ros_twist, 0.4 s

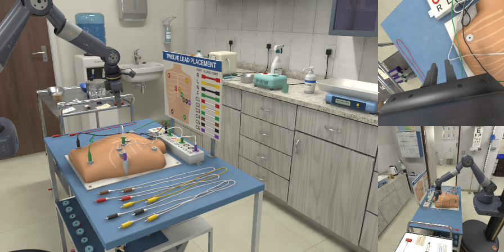R 610 74 186, 14 14 -98, -20 -97 -16, 21. Base. Camera 103 -1300 563, 51 79 -32, 84 -55 -1

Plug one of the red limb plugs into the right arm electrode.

twist: {linear: {x: -0.158, y: 0.179, z: -0.036}, angular: {x: 0.11, y: 0.69, z: 0.13}}
gripper: {position: 0.021}
cmd_vel: {linear: {x: 0.000, y: 0.000}, angular: {z: 0.000}}
